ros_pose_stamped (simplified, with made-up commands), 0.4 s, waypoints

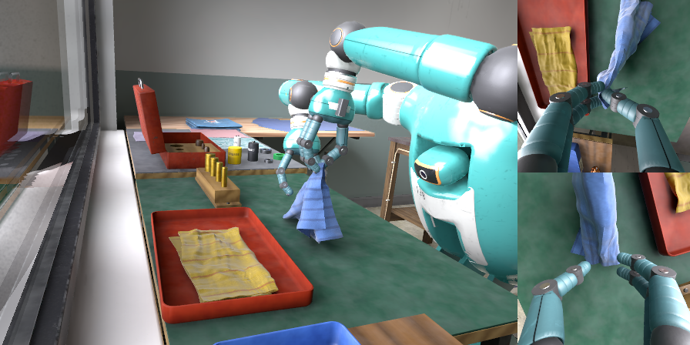R 442 -122 77, 10 32 -94, 96 -30 0, 37, tips 0 -28 146, 12 27 146, -12 27 147. L 492 39 179, 17 -1 -99, -98 6 -17, 0, tips 0 6 143, 12 -7 145, -12 -7 145. Base. Camera 865 696 349, -35 -90 -25, -94 34 6
right_pose: {position: {x: 0.4419, y: -0.1224, z: 0.0768}, orientation: {x: -0.793, y: -0.585, z: -0.140, w: 0.100}}
right_gripper: {position: 0.0374}
right_thumb: {thumb_x: 0.0000, thumb_y: -0.0278, thumb_z: 0.1457}
right_index: {index_x: 0.0115, index_y: 0.0266, index_z: 0.1464}
right_middle: {middle_x: -0.0115, middle_y: 0.0266, middle_z: 0.1466}
left_pose: {position: {x: 0.4924, y: 0.0391, z: 0.1788}, orientation: {x: -0.681, y: 0.727, z: -0.063, w: 0.059}}
left_gripper: {position: 0.0000}
left_thumb: {thumb_x: 0.0000, thumb_y: 0.0059, thumb_z: 0.1432}
left_index: {index_x: 0.0115, index_y: -0.0065, index_z: 0.1452}
left_middle: {middle_x: -0.0115, middle_y: -0.0069, middle_z: 0.1449}
base: {forward: 0.0000, left: 0.0000, turn_left: 0.000}

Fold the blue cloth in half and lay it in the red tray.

right_pose: {position: {x: 0.4420, y: -0.1200, z: 0.0730}, orientation: {x: -0.792, y: -0.586, z: -0.141, w: 0.100}}
right_thumb: {thumb_x: 0.0000, thumb_y: -0.0276, thumb_z: 0.1457}
right_index: {index_x: 0.0115, index_y: 0.0268, index_z: 0.1463}
right_middle: {middle_x: -0.0115, middle_y: 0.0262, middle_z: 0.1462}
left_thumb: {thumb_x: 0.0000, thumb_y: -0.0050, thumb_z: 0.1378}
left_index: {index_x: 0.0115, index_y: 0.0044, index_z: 0.1402}
left_middle: {middle_x: -0.0115, middle_y: 0.0020, middle_z: 0.1408}
